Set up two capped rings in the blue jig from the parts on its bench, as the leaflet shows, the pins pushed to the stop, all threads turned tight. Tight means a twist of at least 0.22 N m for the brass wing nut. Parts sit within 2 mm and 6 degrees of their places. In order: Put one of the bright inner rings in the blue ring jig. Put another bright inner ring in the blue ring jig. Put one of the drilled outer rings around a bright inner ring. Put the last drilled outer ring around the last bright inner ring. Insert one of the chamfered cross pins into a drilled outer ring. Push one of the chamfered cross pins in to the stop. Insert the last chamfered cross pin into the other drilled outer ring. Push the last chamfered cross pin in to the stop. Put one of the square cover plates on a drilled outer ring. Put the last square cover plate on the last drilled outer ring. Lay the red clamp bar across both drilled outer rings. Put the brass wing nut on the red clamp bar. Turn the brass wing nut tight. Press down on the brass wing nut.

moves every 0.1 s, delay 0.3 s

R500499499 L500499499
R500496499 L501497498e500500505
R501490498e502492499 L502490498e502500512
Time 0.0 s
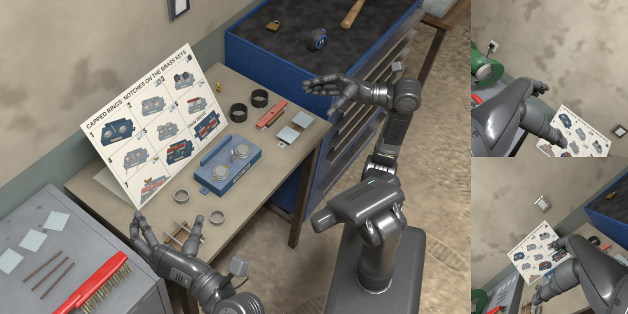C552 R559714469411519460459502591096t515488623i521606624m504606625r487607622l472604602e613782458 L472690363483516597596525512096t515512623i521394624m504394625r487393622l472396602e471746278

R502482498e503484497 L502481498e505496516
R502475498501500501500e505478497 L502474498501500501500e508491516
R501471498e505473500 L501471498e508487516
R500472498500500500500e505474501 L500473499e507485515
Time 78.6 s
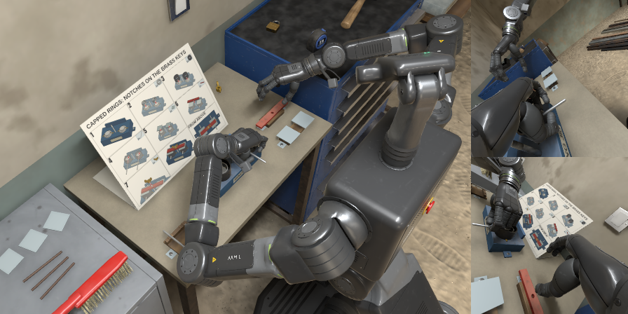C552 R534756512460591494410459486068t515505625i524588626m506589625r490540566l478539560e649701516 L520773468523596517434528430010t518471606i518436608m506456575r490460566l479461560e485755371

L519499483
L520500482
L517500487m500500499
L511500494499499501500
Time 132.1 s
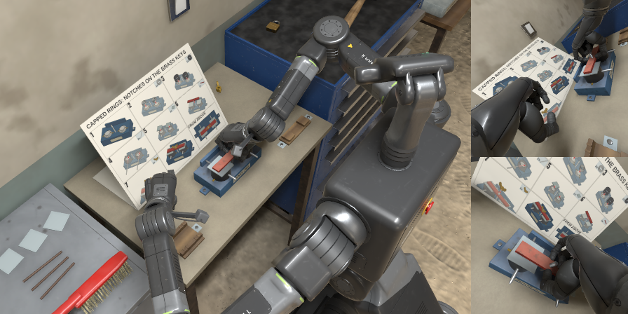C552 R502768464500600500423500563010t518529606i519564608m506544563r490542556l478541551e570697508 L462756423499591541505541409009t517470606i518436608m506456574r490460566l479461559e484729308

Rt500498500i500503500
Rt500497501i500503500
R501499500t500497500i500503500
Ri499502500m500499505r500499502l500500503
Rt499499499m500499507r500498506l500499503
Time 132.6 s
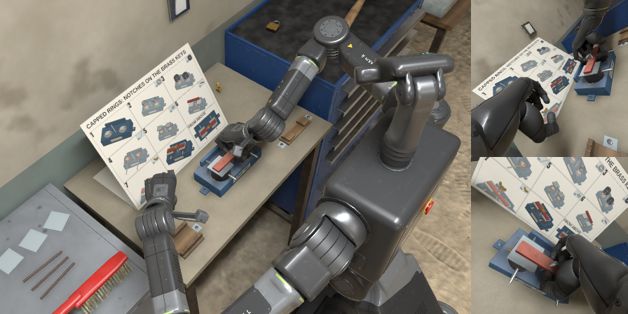C552 R502768465500600500423500563013t518527607i518567608m506544563r490542556l478541551e570697508 L462756423499591541505541409009t517470606i518436608m506456574r490460566l479461559e484730308

Rm500500508r500500505l501498506
Rm500500503r500499503
Rm500500503r500500502l501499504 L501499500
Rm500500504r500500502
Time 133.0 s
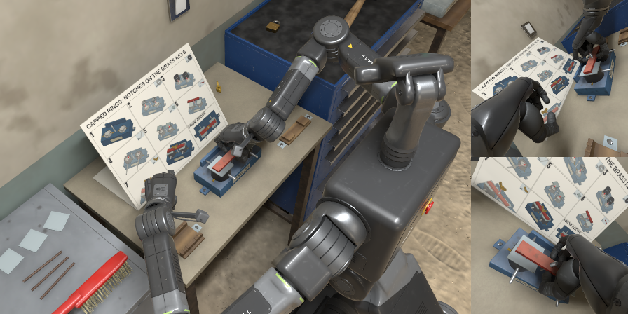C552 R502768465500600500423500563016t517525606i518569608m506543568r490541560l478541554e570697508 L462756423499591541505541409009t517470606i518436608m506456574r490460566l479461559e484729308

Rr500500502
Rm500501505
R501498500r500499501
R501490500e500491499
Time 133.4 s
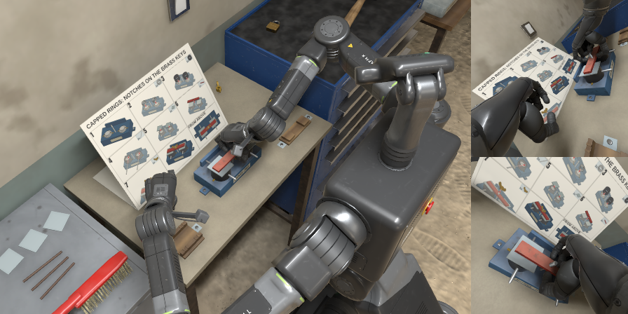C552 R502768465500600500423500563016t517524606i517569608m506543572r490541563l479539558e570697508 L462756423498591541504541409009t517470606i518436608m506456574r490460566l479461559e484729308

R501479501e503485501
R501472500m500500499e504482501
R501470500r500500501e503483499
R501471500l500500501e503483500
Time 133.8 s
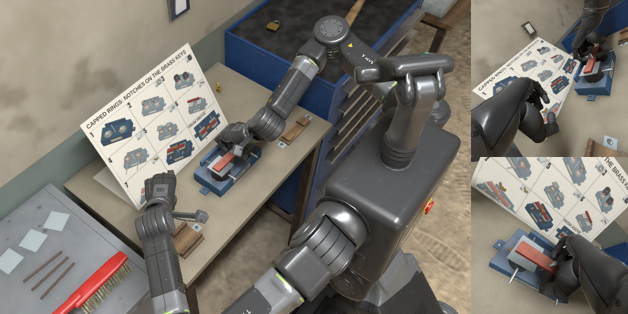C552 R502766464500600500423500563017t517524606i517569608m506544575r490540564l479539559e570694508 L462756423499591541505541409009t517470606i518436608m506456574r490460566l479461559e484730308

R501477501e503487499
R502488501r500500501
R501495500
R501498500
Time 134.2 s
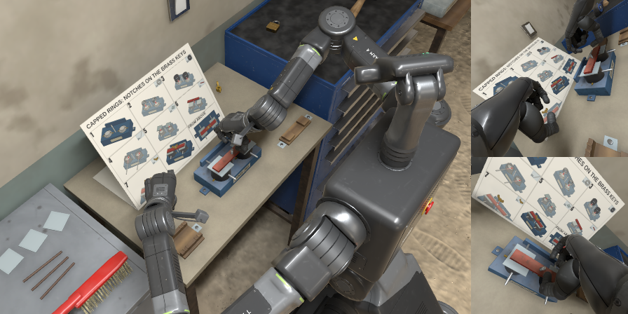C552 R502755464500600500423500563017t517524606i517569608m506544575r490540565l478539559e572688508 L462756423498591541504541409009t517470606i518436608m506456574r490460566l479461559e484729308

hold
hold
Rt500499501i499501502
Rt501494509i499509510m500501511
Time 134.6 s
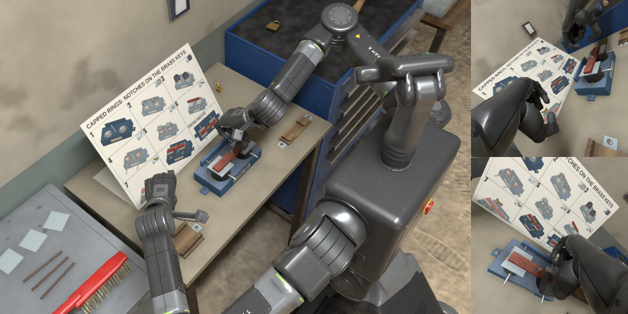C552 R502753464500600500423500563017t517524606i517569608m506544575r490540566l478539560e572687508 L462756423499591541505541409009t517470606i518436608m506456574r490460566l479461559e484729308

Rt502482517i501522517m499514534
Rt500474516i503530513m499536546
Rt500471508i504526505m500557537
Rt498480500i504511500m501543517
Rt498490498i505504499m501526502
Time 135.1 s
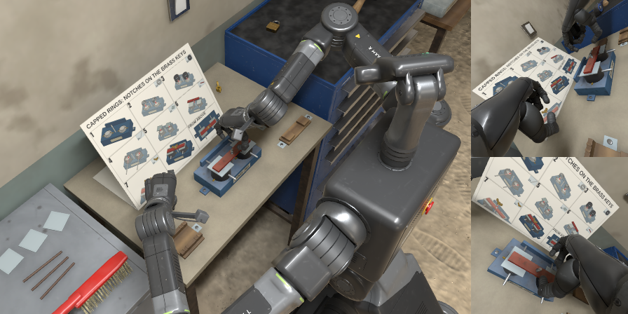C552 R502753464500600500423500563051t518508622i518592625m505556608r490540566l478539560e572687508 L462756423498591541505541409009t517470606i518436608m506456574r490460566l479461559e484729308

Ri503501500m501512500
Ri502502500
R501500503t499510501i501492501m500493500
R502501513502496501500t500516502i500485501m500489500
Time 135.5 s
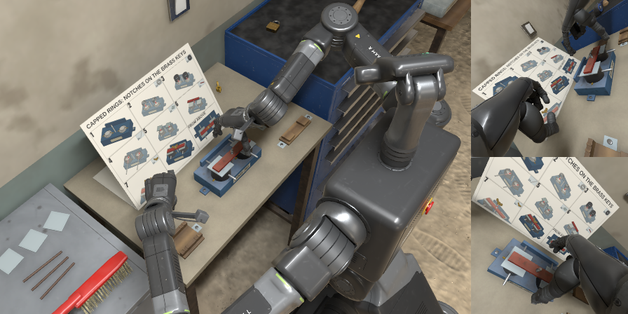C552 R502753464500600500423500563096t516488623i523605624m506602625r490540566l478539560e572687508 L462756423498591541505541409009t517470606i518436608m506456574r490460566l479461559e484729308

R503502526504492503500t500517501m500489499
R505504539506489504500t500514501i500489500m500490500
R506506548508486505500t500512500i500488500m500488500e541504522
R506506552509484506500t500512500i500488500m500488500e545506521
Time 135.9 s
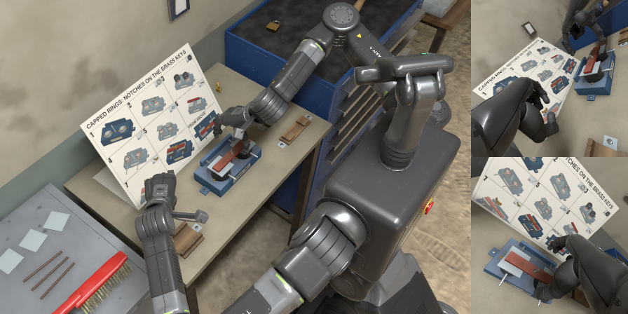C552 R502753469498600503419497559076t515502624i523592625m506595625r490540566l478539560e576688511 L462756423499591541505541409009t517470606i518436608m506456574r490460566l479461559e484729308

R505506555509483506500t500511500i500489500m500488500e548506519
R505507555509484506500t500508500i500495500m500488500e547507516
R505506556509484506500t500502500i500495500m500495500
R505507555509484506500t500502500i500496500m500495500
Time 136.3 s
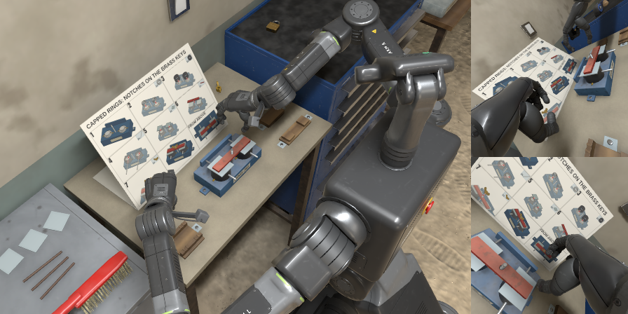C552 R504756490490599513409485540048t515517625i524578625m506581625r490540566l478539560e594690519 L462756423499591541504541409009t517470606i518436608m506456574r490460566l479461559e484729308

R504509555508485506500t500504499i500496499m500498499
R500512554507487505500t500499500i500499500m500499500
R495514554506489504500t500504500i500498500m500498500e507503501
R488515552504493503500t501512497i500494499m500494498r500501498l501500498
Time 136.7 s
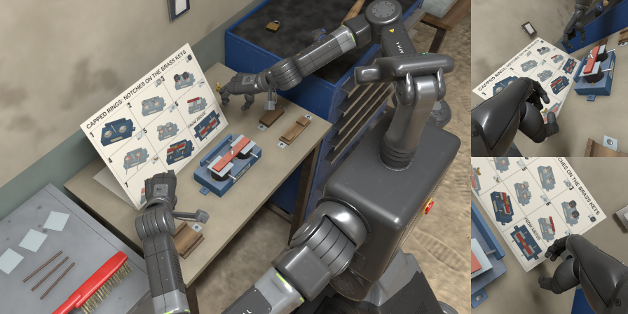C552 R505759513478595522405475516036t515521624i524573625m506573625r490540566l478539560e610694522 L462756423498591541505541409009t517470606i518436608m506456574r490460566l479461559e484730308

R482514549502496502500t499500500i500499500m500499500r501500500l501500500
R480514545t499496500i500502500r500500501
R481510540r500500501l500500501
R485507529
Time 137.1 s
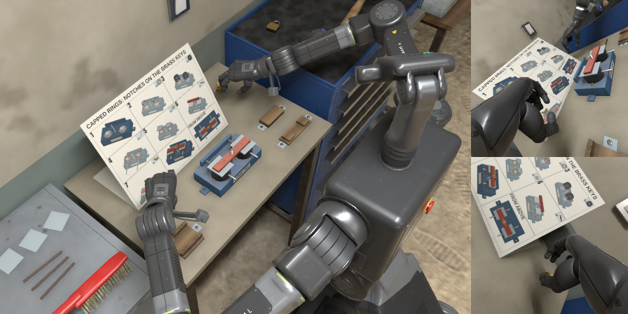C552 R501766534472593525404471504025t516529623i524569625m506569624r490540565l479539559e608694522 L462756423498591541504541409009t517470606i518436608m506456574r490460566l479461559e484729308

R490504519m500501500
R496501509
hold
hold
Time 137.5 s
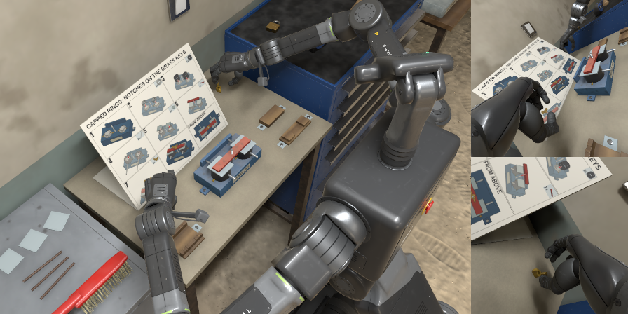C552 R494770547472593524405470503035t515522624i524572625m506572625r490540566l479539560e595691519 L462756423498591541505541409009t517470606i518436608m506456574r490460566l479461559e484729308

hold
hold
hold
hold
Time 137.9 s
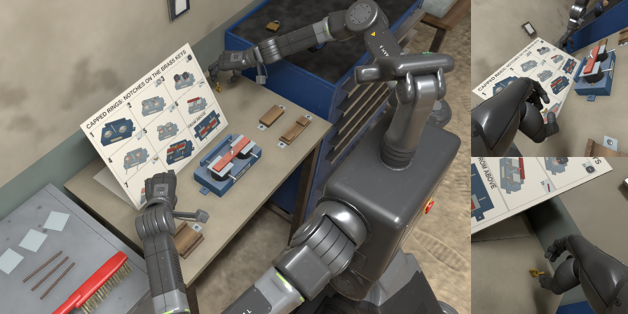C552 R494770548472593525405470503036t514521624i524572625m506572625r490540566l479539560e594691519 L462756423498591541505541409009t517470606i518436608m506456574r490460566l479461559e484729308

R501499499
hold
R501499499
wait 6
Re503504501 Le500500500
hold
Re506508502
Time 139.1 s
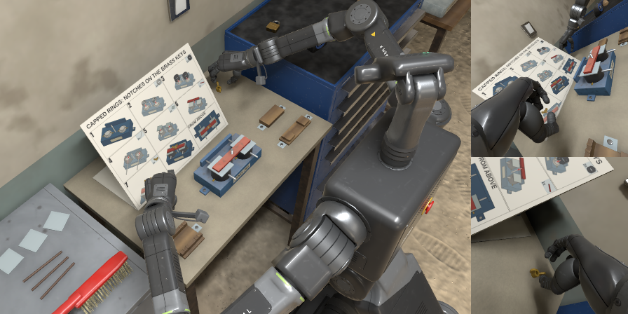C552 R494770548472593525405470503036t514521624i524572625m506572625r490540566l479539560e594691519 L462756423498591541505541409009t517470606i518436608m506456574r490460566l479461559e484729308

Re507512503
Re510516504 Le500502500
Re511519504
Re511522504
